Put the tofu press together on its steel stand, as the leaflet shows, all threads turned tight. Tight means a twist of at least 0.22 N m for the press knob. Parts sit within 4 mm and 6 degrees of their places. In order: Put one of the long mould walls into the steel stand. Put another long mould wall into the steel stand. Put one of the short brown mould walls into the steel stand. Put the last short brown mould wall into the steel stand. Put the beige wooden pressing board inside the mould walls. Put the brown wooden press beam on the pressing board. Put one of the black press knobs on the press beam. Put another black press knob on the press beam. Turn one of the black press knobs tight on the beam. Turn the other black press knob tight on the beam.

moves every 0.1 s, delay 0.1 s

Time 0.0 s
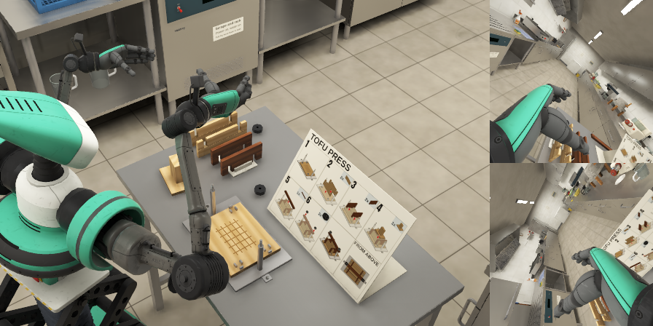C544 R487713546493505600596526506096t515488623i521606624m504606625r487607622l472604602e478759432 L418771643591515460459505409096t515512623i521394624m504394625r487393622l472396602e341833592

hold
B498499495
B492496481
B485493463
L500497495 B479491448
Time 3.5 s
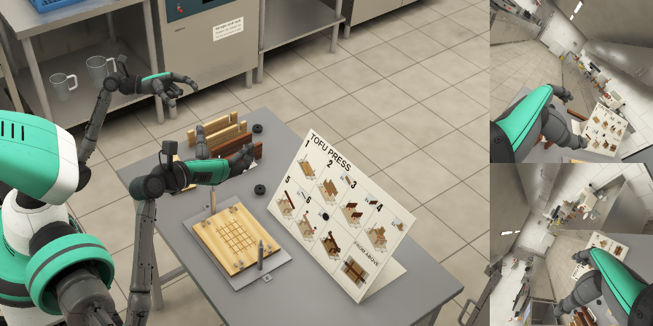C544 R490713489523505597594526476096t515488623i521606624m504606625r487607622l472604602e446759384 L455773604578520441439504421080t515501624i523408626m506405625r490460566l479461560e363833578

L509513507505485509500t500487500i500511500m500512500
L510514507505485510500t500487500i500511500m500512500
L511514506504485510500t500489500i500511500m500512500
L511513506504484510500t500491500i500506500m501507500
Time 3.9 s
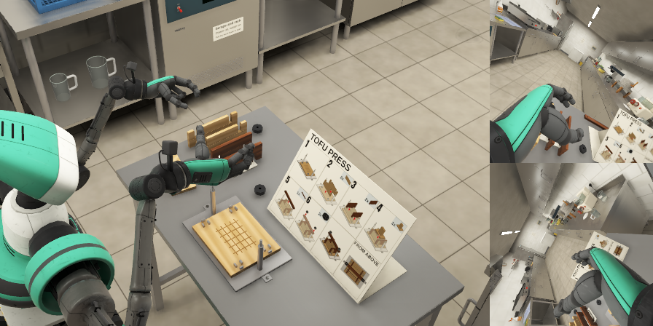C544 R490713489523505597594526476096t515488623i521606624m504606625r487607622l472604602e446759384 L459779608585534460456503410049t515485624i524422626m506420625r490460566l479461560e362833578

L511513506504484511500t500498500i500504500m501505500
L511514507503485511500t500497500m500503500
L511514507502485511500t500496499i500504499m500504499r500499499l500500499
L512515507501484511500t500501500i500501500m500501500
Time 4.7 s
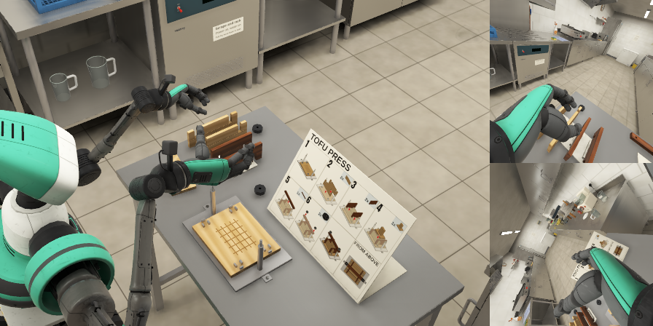C544 R490713489523505597594526476096t515488623i521606624m504606625r487607622l472604602e446759384 L469793615578562501500502400033t515477625i524430626m507429625r490459566l479461559e373826579

L513514507497485510500
L513514507497485510500
L512515507497484511500e522479499
L513515507496485510500e521474502
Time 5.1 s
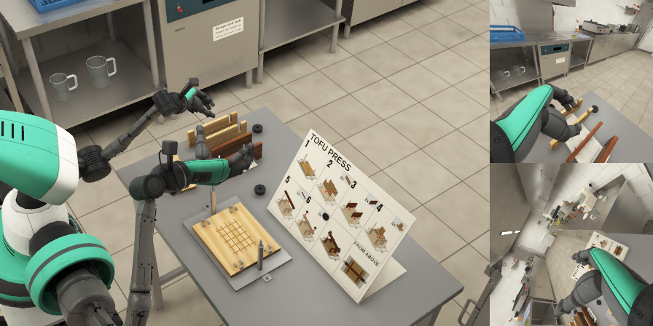C544 R490713489523505597594526476096t515488623i521606624m504606625r487607622l472604602e446759384 L473799618568572513519500402032t515477624i524430626m507429625r490459566l478461560e383820577

L513514508495485510500e522473499
L512513509495485510500
L511513508496486509500
L510511506497488507500
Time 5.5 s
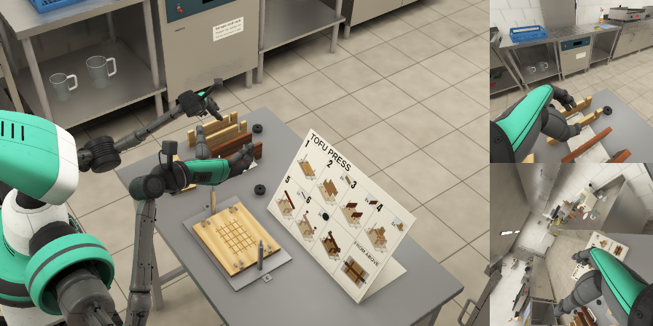C544 R490713489523505597594526476096t515488623i521606624m504606625r487607622l472604602e446759384 L479806623549584523544499410032t515477624i524430626m507429625r490459566l478461560e393809576

L507509504498491506500
L504505503499495504500
hold
L500500500
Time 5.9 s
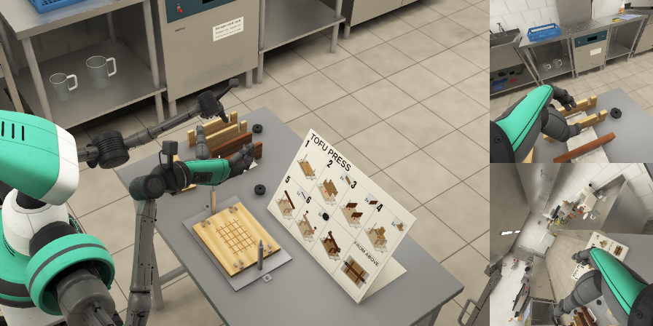C544 R490713489523505597594526476096t515488623i521606624m504606625r487607622l472604602e446759384 L482810625538589526556500417032t515477624i524430626m507429625r490459566l478461560e400801572

hold
hold
L499505501
L499512502500499500500
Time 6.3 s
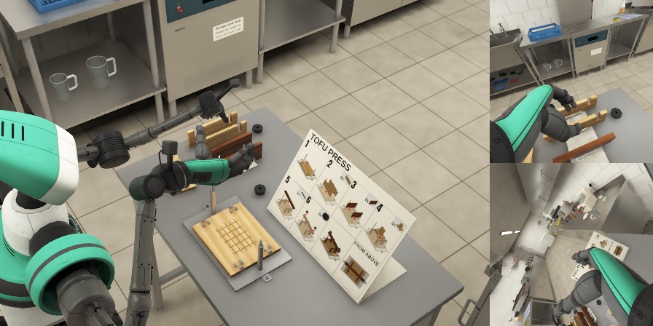C544 R490713489523505597594526476096t515488623i521606624m504606625r487607622l472604602e446759384 L482810625538589526556500417032t515477624i524430626m507429625r490459566l478461560e400800572

L499519503
L499524503
L499525504
L499524503500499500500
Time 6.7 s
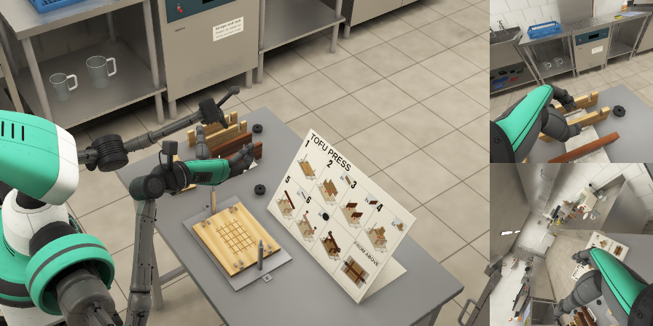C544 R490713489523505597594526476096t515488623i521606624m504606625r487607622l472604602e446759384 L481819626538589526557500418032t515477624i524430626m507429625r490459566l478461560e399804572

L500521502
L500519500
L500515500
L500513500
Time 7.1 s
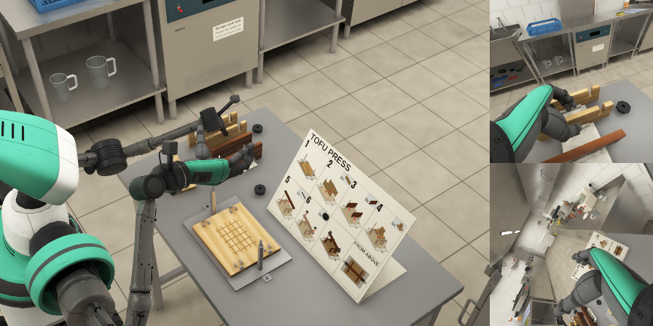C544 R490713489523505597594526476096t515488623i521606624m504606625r487607622l472604602e446759384 L481827627538589527557500418032t515477624i524430626m507429625r490459566l478461560e398808571

L499508500
L500503500
L500500500
hold
